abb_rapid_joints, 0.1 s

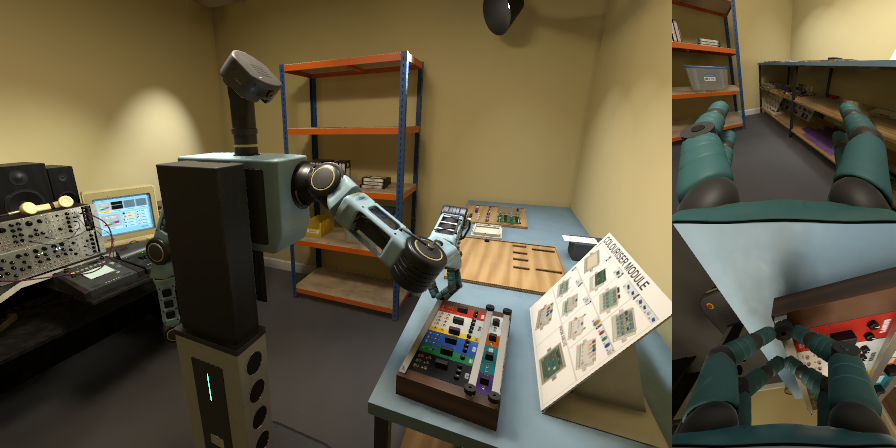R joints -33 54 35 112 65 -112 108, 258 -478 930, -25 7 -97, -29 -96 0, 14, tips 18 -16 130, 19 15 131, -19 7 128, -19 -6 128. L joints -9 34 -80 38 48 96 88, 205 260 733, 83 -54 10, -55 -84 4, 112, tips 19 66 131, 19 -66 131, -19 -66 131, -19 66 131. Torso joints 766. Base. Camera -649 -614 1401, 85 43 -28, 45 -89 -2
T_ROB_R: MoveAbsJ [-33.3,54.1,34.8,112.5,65.5,-111.6,107.9], vmax, fine, tool0;
T_ROB_R: g_MoveTo 14.4;
T_ROB_R: Set_thumb [18.1,-15.6,129.9];
T_ROB_R: Set_index [18.6,15.0,131.1];
T_ROB_R: Set_middle [-18.6,6.6,127.7];
T_ROB_R: Set_ring [-18.6,-6.2,127.6];
T_ROB_L: MoveAbsJ [-8.8,34.5,-79.6,37.8,47.9,96.0,88.4], vmax, fine, tool0;
T_ROB_L: g_MoveTo 111.7;
T_ROB_L: Set_thumb [18.6,66.1,131.1];
T_ROB_L: Set_index [18.6,-66.0,131.1];
T_ROB_L: Set_middle [-18.6,-66.0,131.1];
T_ROB_L: Set_ring [-18.6,66.1,131.0];
Set_torso [766.3];
Set_base [0.0,0.0,0.0];

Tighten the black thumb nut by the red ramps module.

T_ROB_R: MoveAbsJ [-38.8,54.5,39.8,111.1,74.5,-105.1,140.7], vmax, fine, tool0;
T_ROB_R: g_MoveTo 0.2;
T_ROB_R: Set_thumb [18.3,-7.9,127.2];
T_ROB_R: Set_index [18.6,0.9,125.2];
T_ROB_R: Set_middle [-18.6,2.7,125.7];
T_ROB_R: Set_ring [-18.6,-2.1,125.8];
T_ROB_L: MoveAbsJ [-8.7,34.2,-79.6,37.3,47.9,96.2,88.7], vmax, fine, tool0;
Set_base [0.0,0.1,0.0];
